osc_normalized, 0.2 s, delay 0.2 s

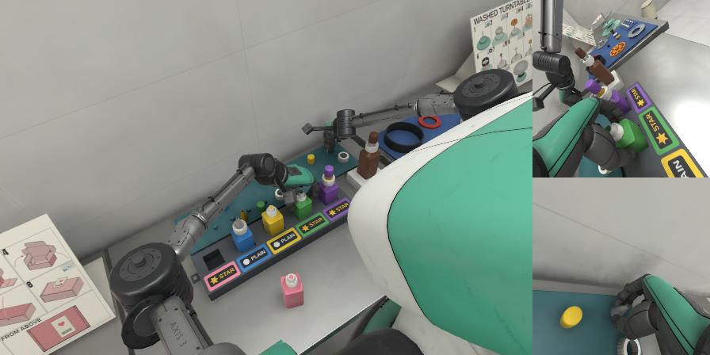R 649 -325 25, 4 0 -100, 86 -51 3, 10, tips 15 35 123, 24 60 125, 5 62 125, -10 40 62, -21 39 56. L 480 -95 85, -1 0 -100, -1 100 0, 43, tips 15 -16 125, 24 -74 125, 6 -75 126, -10 -43 56, -22 -42 51. Base. Camera 45 194 776, 61 -27 -74, -50 -86 -10

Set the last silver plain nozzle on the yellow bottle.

[-0.076, 0.135, 0.121, -0.015, 0.000, 0.208, 1.00, 0.000, 0.000, 0.000, 0.000, 0.000, 0.000, 0.000, 0.000, 0.000, 0.000, 0.000, 0.000, 0.000, 0.004, -0.009, -0.003, 0.006, 0.114, 0.000, 0.000, 0.000, -0.28, 0.000, 0.045, 0.000, 0.000, -0.052, 0.000, 0.000, -0.053, 0.000, 0.001, 0.014, 0.038, -0.002, 0.006, 0.019, 0.000, 0.000, 0.000]
